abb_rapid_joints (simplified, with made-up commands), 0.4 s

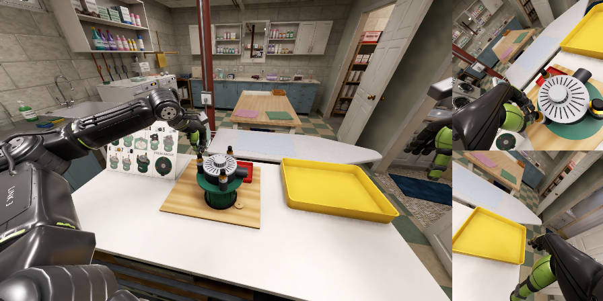R joints 117 44 -92 84 -97 81 -137, 578 -238 1209, -1 0 -100, 100 -4 -1, 96, tips 15 -12 123, 21 106 124, 4 106 125, -13 107 122, -28 104 102. L joints 114 75 -94 111 79 -77 40, 477 355 1119, -1 1 -100, -100 -4 1, 2, tips 15 -37 124, 24 -55 126, 7 -52 126, -10 -40 66, -22 -39 59. Torso joints 439. Base. Camera 102 42 1428, 74 39 -55, 47 -88 0
T_ROB_R: MoveAbsJ [117.4,43.8,-92.4,84.1,-96.9,81.4,-137.2], v10, fine, tool0;
T_ROB_R: g_MoveTo 96.0;
T_ROB_R: Set_thumb [15.0,-12.0,123.1];
T_ROB_R: Set_index [21.1,105.6,124.2];
T_ROB_R: Set_middle [4.0,106.3,125.3];
T_ROB_R: Set_ring [-12.5,106.7,121.6];
T_ROB_R: Set_little [-28.1,104.4,102.2];
T_ROB_L: MoveAbsJ [113.6,74.7,-94.4,110.9,78.9,-76.6,39.7], v10, fine, tool0;
T_ROB_L: g_MoveTo 1.8;
T_ROB_L: Set_thumb [15.4,-36.9,124.4];
T_ROB_L: Set_index [24.0,-55.1,125.6];
T_ROB_L: Set_middle [6.6,-52.4,125.9];
T_ROB_L: Set_ring [-9.8,-39.9,65.8];
T_ROB_L: Set_little [-21.5,-39.4,59.3];
Set_torso [438.8];
Set_base [0.0,0.0,0.0];

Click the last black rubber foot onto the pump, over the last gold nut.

T_ROB_R: MoveAbsJ [117.3,43.6,-92.4,83.9,-96.9,81.4,-137.3], v10, fine, tool0;
T_ROB_L: MoveAbsJ [111.3,75.5,-95.2,112.1,77.0,-74.2,40.6], v40, fine, tool0;
T_ROB_L: g_MoveTo 0.0;
T_ROB_L: Set_thumb [15.5,-41.2,123.5];
T_ROB_L: Set_index [24.0,-50.1,125.6];
T_ROB_L: Set_middle [6.6,-49.9,125.8];
T_ROB_L: Set_ring [-9.8,-40.7,65.0];
T_ROB_L: Set_little [-21.6,-39.4,59.8];
Set_base [-0.1,-0.2,0.0];
